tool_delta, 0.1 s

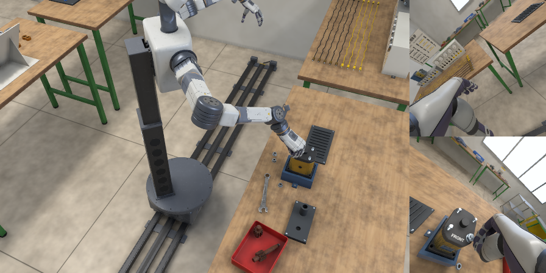R 350 1195 1005, 5 100 -6, 84 -7 -54, 0, tips 12 42 121, 18 49 120, 7 45 63, -10 43 55, -22 42 51. L 254 1154 2054, 0 100 0, -92 0 39, 96, tips 15 10 123, 21 -103 125, 4 -104 126, -13 -104 122, -29 -103 103. Base. Camera 1372, -2 73 69, 100 3 0

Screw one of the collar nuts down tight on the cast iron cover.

R500500500500500500500t502499498i501506502m500500502r500497503l501499503 L500500500t500500500i500500500m500500500r500500500l500500500 B500500500
